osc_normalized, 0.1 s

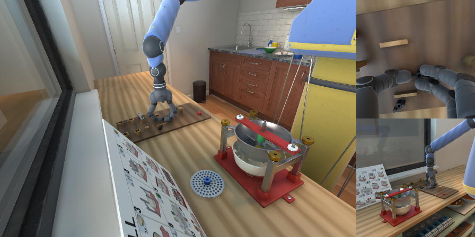R 701 -444 14, 0 0 -100, -95 30 0, 10, tips 0 -20 158, 15 17 160, -15 9 159. Base. Camera 1030 261 455, -44 -75 -49, -84 54 -6

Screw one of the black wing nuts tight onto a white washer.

[0.000, 0.000, 0.000, 0.000, 0.000, 0.000, 1.00, 0.000, 0.000, 0.000, 0.000, 0.000, 0.000, 0.000, 0.000, 0.000, 0.000, 0.000, 0.000]
